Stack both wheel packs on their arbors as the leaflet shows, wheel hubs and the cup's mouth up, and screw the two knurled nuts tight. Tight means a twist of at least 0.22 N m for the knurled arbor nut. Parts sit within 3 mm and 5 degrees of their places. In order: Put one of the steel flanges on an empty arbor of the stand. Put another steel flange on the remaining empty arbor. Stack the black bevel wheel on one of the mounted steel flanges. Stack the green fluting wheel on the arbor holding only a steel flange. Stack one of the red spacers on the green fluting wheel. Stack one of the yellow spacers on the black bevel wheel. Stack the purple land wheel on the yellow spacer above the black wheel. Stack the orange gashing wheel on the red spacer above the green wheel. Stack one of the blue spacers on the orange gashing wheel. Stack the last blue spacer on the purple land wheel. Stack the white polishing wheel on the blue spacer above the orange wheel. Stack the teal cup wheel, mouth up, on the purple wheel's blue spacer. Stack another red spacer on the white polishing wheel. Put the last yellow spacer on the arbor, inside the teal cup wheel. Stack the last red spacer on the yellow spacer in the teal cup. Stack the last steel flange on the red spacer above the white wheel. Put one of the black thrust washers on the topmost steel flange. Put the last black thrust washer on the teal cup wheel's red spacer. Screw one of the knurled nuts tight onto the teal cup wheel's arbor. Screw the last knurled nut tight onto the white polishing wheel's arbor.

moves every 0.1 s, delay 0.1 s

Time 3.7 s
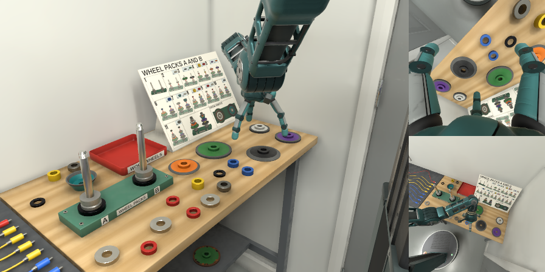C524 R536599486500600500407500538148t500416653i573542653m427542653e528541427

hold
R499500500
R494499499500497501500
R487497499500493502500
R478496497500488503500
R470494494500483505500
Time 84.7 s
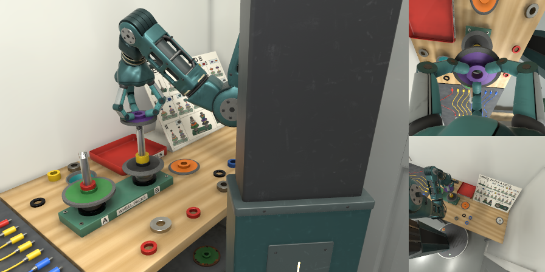C524 R455579458500600500545500411034t500476635i522513636m478513636e515561433

R500505500i483492489m518493489
R500511500i483492489m518493489
R500514500i483492489m518493489
R500515500i483492489m518493489
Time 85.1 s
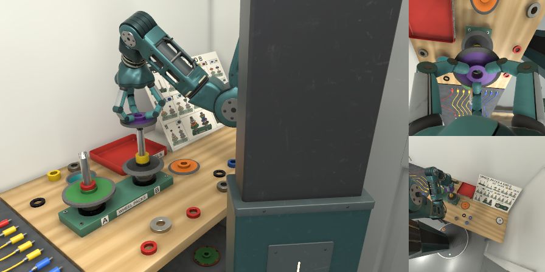C524 R455582458500600500545500411034t500476636i522513636m478513636e517562432

R500518500i483492489m518493489
R500521500i483492489m518493489
R500527500i483492489m518493489
R500531500i483492489m518493489
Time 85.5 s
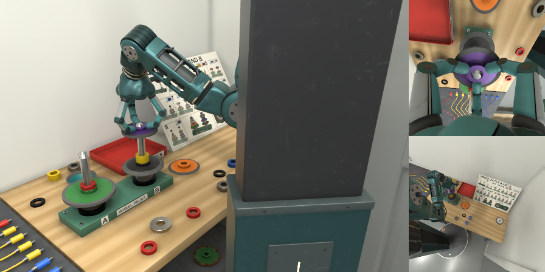C524 R455590458500600500545500411034t500476635i522513636m478513636e521563432

R500531500i482492490m518493489
R500527500i482492490m518493489
R500520500i482492489m519493489
R500512500i482492489m519493489
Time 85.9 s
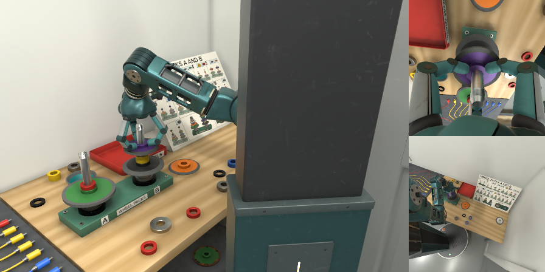C524 R455602458500600500545500411034t500476636i522513636m478513636e525563431

R500505500i482492489m519493489
Ri482492489m519493489
Ri482492489m519493489
Ri482492489m519493489
R500500500t500508496i486494492m514495492
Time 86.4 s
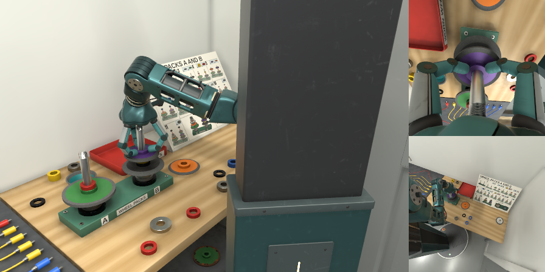C524 R455605458500600500545500411034t500476636i522513636m478513636e526563431

R500499500t500503499i495498498m505498498
R500497500t500499500i500500501m500500501
R500490500t500498500i501501500m499501500
R500481500t500498499i501501499m499501499
R500468500t500497500i503501499m497502499
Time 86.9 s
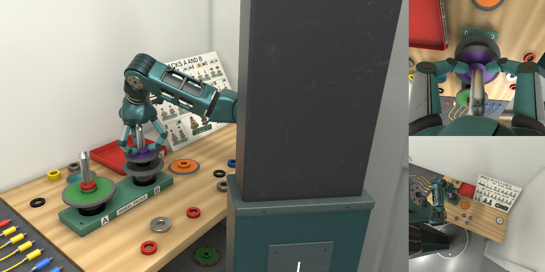C524 R455601459500600500545500411037t500474636i523513636m477513636e525563431

R500458500t500493503i507504504m493504504
R501453501t500490509i509505510m490505510
R502455502t500489511i509505510m491505510
R507461507t500493508i506504507m494503507
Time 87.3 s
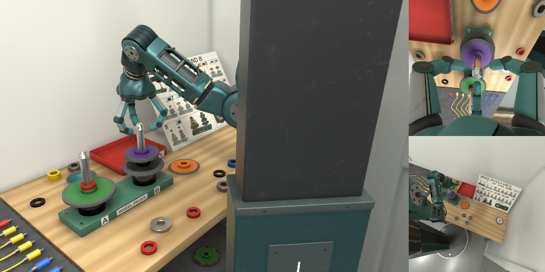C524 R455583459499600500545501411058t500463644i532519645m467519645e518562432

R514469513t500496504
R520480520t500497502
R525491524t500499500
R529506528t500501499
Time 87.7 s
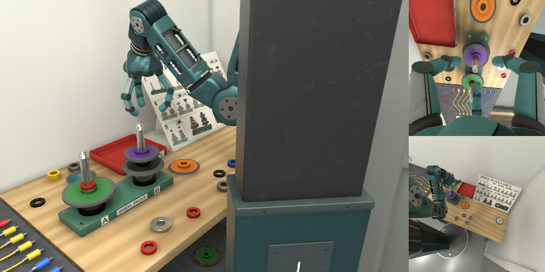C524 R462574466500600500545500411065t500459648i535520647m465520648e516561435

R530518530
R528531530t500499500
R525539526
R521545522
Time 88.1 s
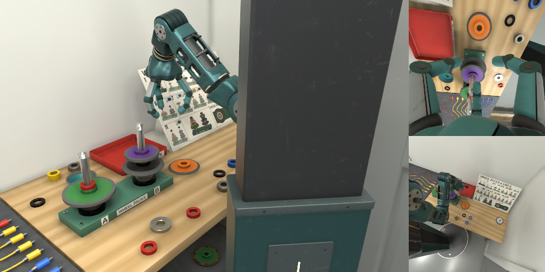C524 R474585478500600500545500411065t500459647i535520647m465520648e528563433

R517549519500501500500
R513551515
R511552512501502500500
R509550509
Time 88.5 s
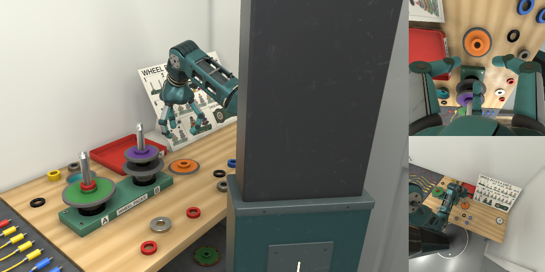C524 R479605485500600499544499410065t500459648i535520647m465520648e536564428

R507546507
R504535504t500501500
R501524502
R500512501
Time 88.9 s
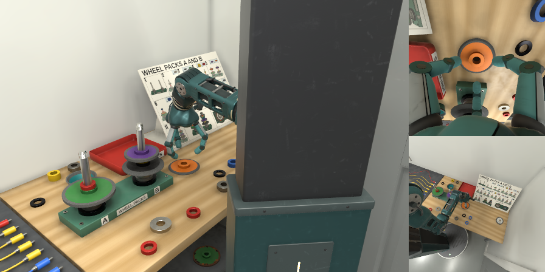C524 R481620487500600500543499410065t500459648i535520647m465520648e537564427

hold
hold
hold
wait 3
R499507499t500504494i495497493m504497493
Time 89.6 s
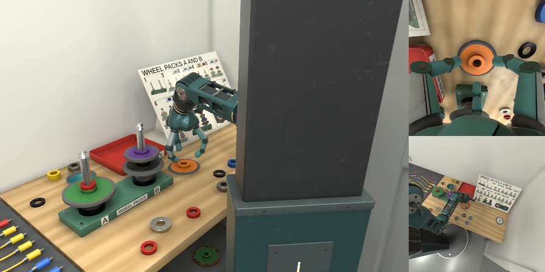C524 R481621487500600500543500410065t500460648i535520647m465520648e538564427

R499514499t500506492
R500518499i496498493m504498493
R500518500i496498494m504498494
R500516500i496498496m504498496
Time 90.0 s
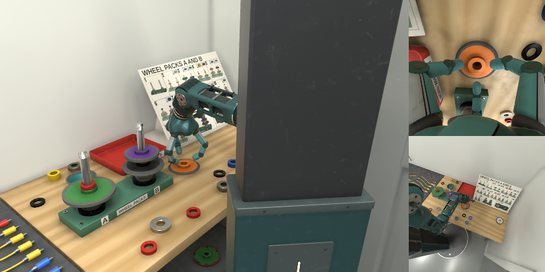C524 R481627487500600500543500410053t500465640i530517640m470517640e537564427

R500512500t500501499i496498497m504498497
R500508500t500502497i496498499m504498499
R500505500t500503497i495497500m505497500
Rt500503498
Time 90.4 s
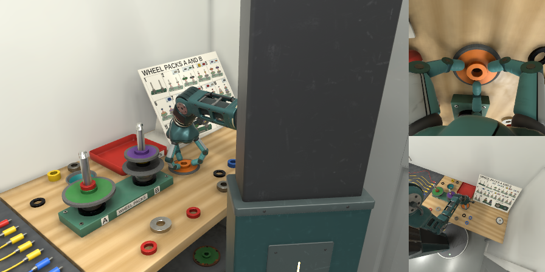C524 R481631487500600500543500410045t500467638i525515636m475515636e537564427

Rt500504499i496498500m504497500
Ri500500499m501500500
Rt500503500i501500499
Rt500505500
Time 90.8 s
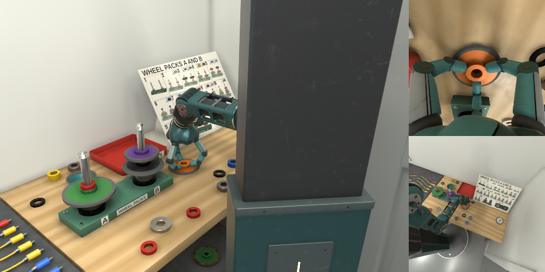C524 R481632487500600500543500410038t500471636i524514636m477513637e537564427

Rt500505500
Rt500501499i497499499m503498498
Rt500504497i491495495m510495494
Rt500508495i486492492m515491491
Rt500511494i484491490m516491489
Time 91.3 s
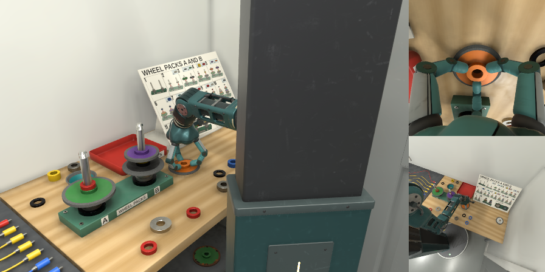C524 R481632487500600500543500410035t500474636i523513636m478513636e537564427

Ri485492491m515491490
Rt500509496i487493493m513493492
R500498500t500507496i489494494m512494493
R500491500
R499481500
R496468499
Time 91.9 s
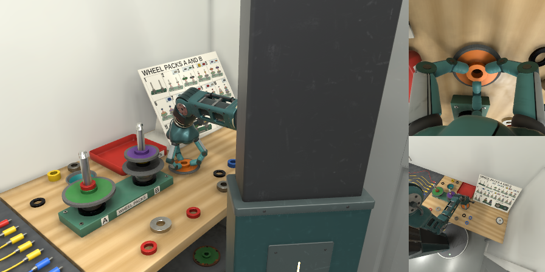C524 R481630487500600500543500410034t500474636i522513636m479512636e537564427

R493457498t500508496i488493493m513493493
R489449497t500509495i486492492m514492492
R485446496t500511494i484491490m516491490
R481447494m517491489
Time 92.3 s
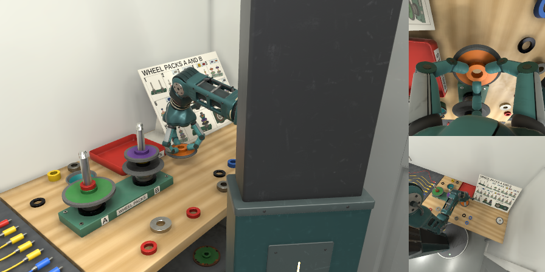C524 R478612486500600500543500410034t500474636i522513636m479512636e535564429

R478448491m517491489
R476449488m517491489
R474451485
R472455480499499500500
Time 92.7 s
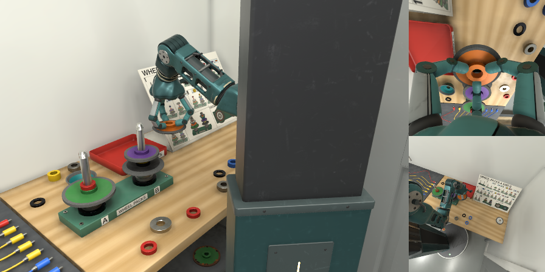C524 R469591482500600501543501410034t500474636i522513636m479512636e525563435

R469459475
R467467469
R465476463
R466487459
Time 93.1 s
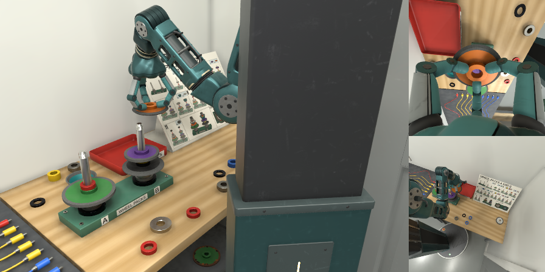C524 R457576470500600500544500410034t500474636i522513636m479512636e511560437

R466495456
R467501454500499500500
R469506453
R470510453
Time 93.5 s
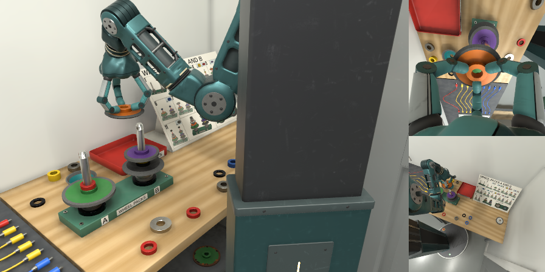C524 R444575452500600501544500410034t500474636i522513636m479512636e502557431

R470511454
R471511457
R474512460t500511493i483491489m516492490
R481511469
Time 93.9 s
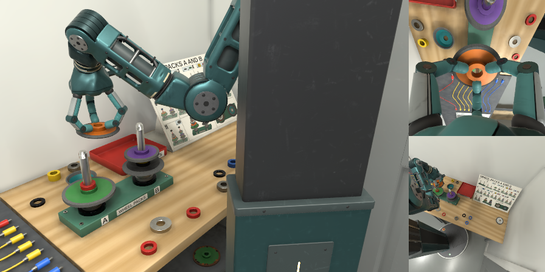C524 R432579433500600501545501410034t500474636i522513636m479512636e496554423

R488508480
R494504491
hold
hold
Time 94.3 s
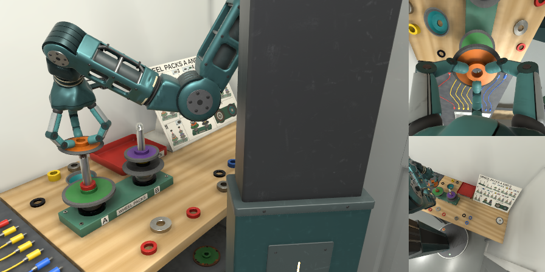C524 R427583426500600501545500410034t500474636i522513636m479512636e494553421

hold
R501500500
hold
hold
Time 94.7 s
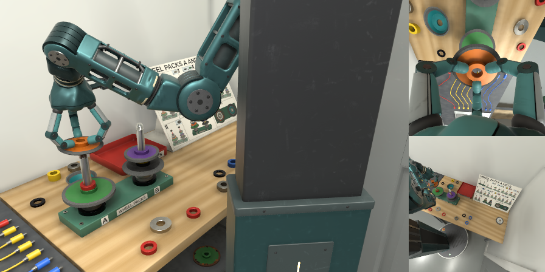C524 R428583426500600500545500410034t500474636i522513636m479512636e494553421

hold
R501506499
R500513499
R500518499t500512493m516492490
R500518499m516492490
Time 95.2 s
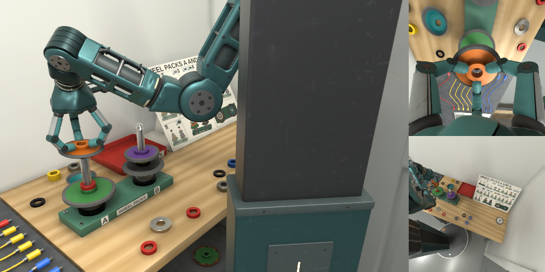C524 R428586426500600500545500411034t500474636i522513636m479512636e496554421

R500524499m516492490
R500531499m516492490
R500535499m516492490
R500534499m516492490
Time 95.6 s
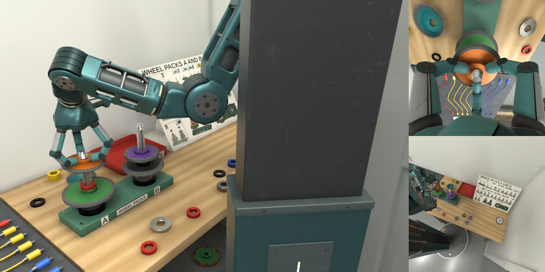C524 R428597426500600500545500410034t500474636i522513636m479512636e499555422

R500526499m516492490
R500517499m516492490
R500508499m516493490
Rm516493490
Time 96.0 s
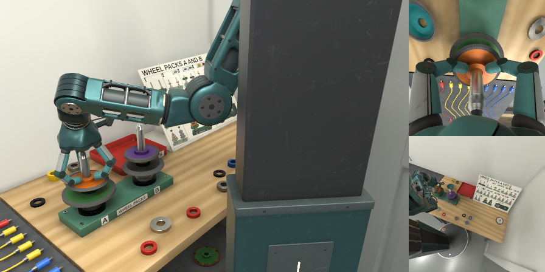C524 R428607426500600500545500410034t500474636i522513635m479512636e500556422

Rm516493490
Rm516493490
Rt500509495i487493493m513494493
Rt500503498i495497498m505498498
R500499499t500499500i500500501m499500500
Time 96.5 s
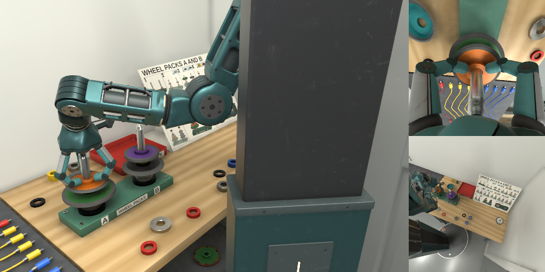C524 R428607426500600500545500411034t500474636i522513636m479512637e500556422

R500491500t500499500i501501500
R500481500t500498500i502501500m498501500
R500466500t500497500i503502500m497502500
R500456501t500493503i507504505m491505503
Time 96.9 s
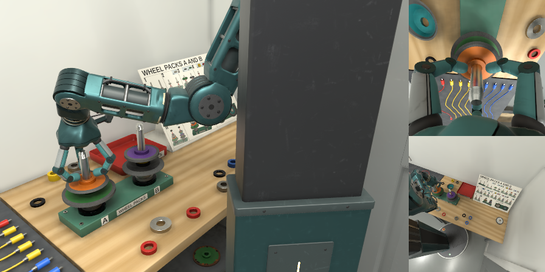C524 R428600425500600500545500411038t500472636i524514636m477513637e499555422

R501454503t500491508i510506510m489506508
R502458506t500492508i508505508m491505508
R505463515500502500500
R508468527500505500500t500496503
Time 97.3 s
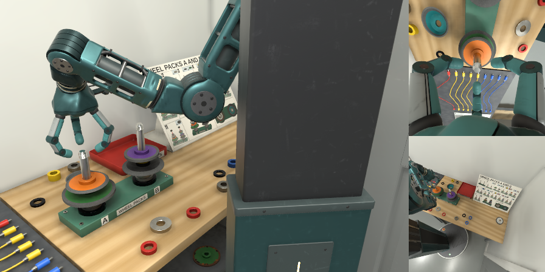C524 R428582428499600500544501410060t500462644i533519645m467519645e495554422

R513476540500507499500t500499501
R517482548500508499500
R521489552500510499500
R523494552500511500500
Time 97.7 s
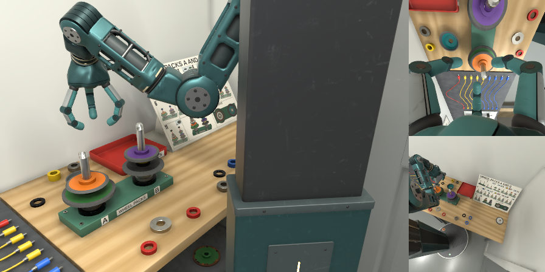C524 R434574446500600500533500406061t500461645i533519645m466519645e495554429

R526500549500512500500
R530505546500514500500
R536510542501516499500
R540514537501518499500
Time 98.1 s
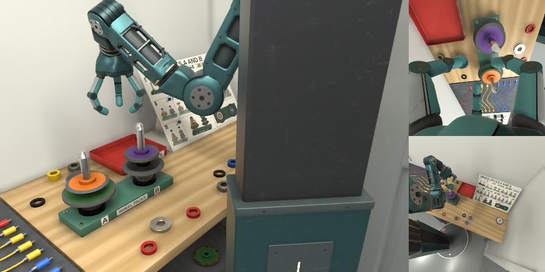C524 R446575466499600499514499401061t500461645i533519645m466519645e501556437

R542517530501519500500
R543519524500519500500
R544521519500519499500
R543521516501519499500
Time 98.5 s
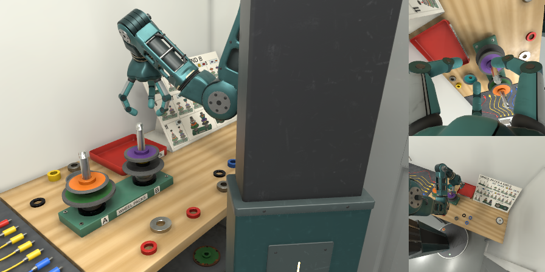C524 R463583477499600499487499401061t500461645i533519645m466519645e513560438

R542520514501519499500
R542519512500520500500
R542520511500520500500
R542521509501520499500
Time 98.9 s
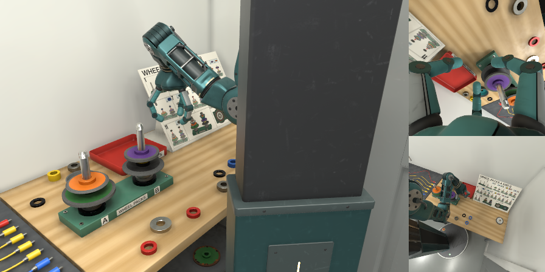C524 R481591483499600499460499408061t500461645i533519645m466519645e524563435

R542523508501519499500
R542524507500519499500
R541526506500519500500
R540527506500520499500
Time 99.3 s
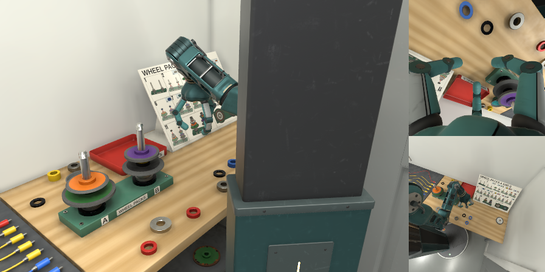C524 R498601486499600500437499422061t500461645i534519645m466519645e533564430

R540529505500520499500
R540531506501519499500
R537532505501518500500
R533532504501516500500
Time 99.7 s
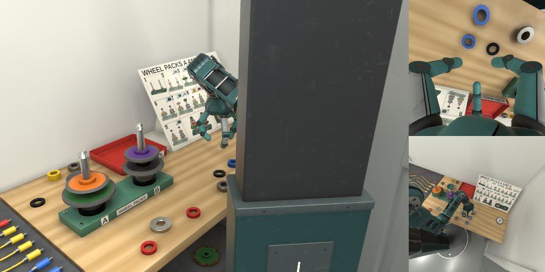C524 R514614489499600500418499442061t500461645i534519645m466519645e538563425

R523527503500511499500
R513520502500506499500
R504510502
R501504500
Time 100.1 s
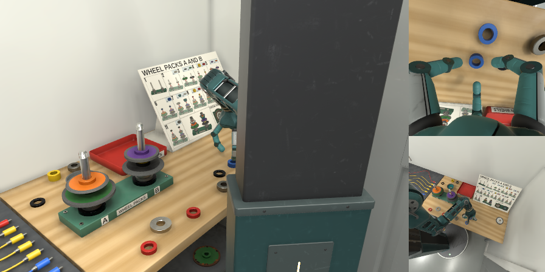C524 R520622490500600500412499452061t500461645i534519645m466519645e538563424

R500500500
hold
hold
hold
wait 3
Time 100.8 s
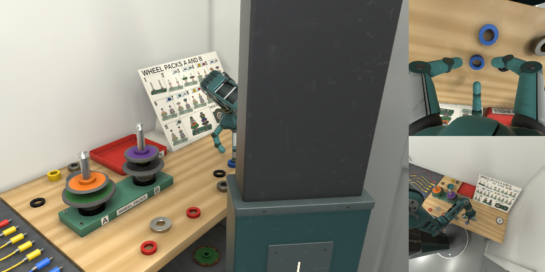C524 R520622490500600500413500452061t500461645i534519645m466519645e538563424

R499499500
hold
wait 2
R500507501t500504495i496497493m504497493
R500515501t500505493
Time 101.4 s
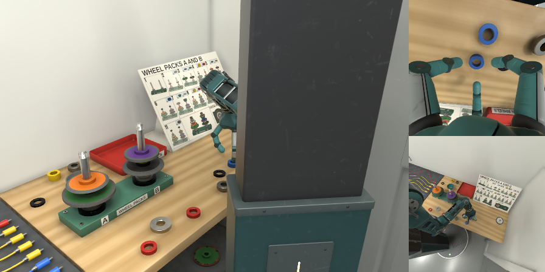C524 R520622490500600500413500451061t500462645i533519645m467519645e538563424

R500519501i496498493m504498493
R499518500t500502497i496498497m504498497
R500516500i496497498m504498498
R500512500t500501498i496498499m504498499
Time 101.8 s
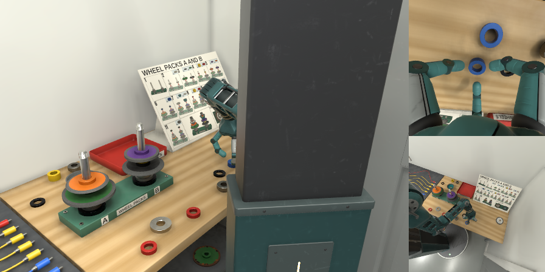C524 R520630490500600500413500452048t500467638i528516637m472516637e537563425

R500508500t500502498i495497499m504498499
R500505500t500503499i496498500m505497500
Rt500504500i496498500
Ri496498500m504498500
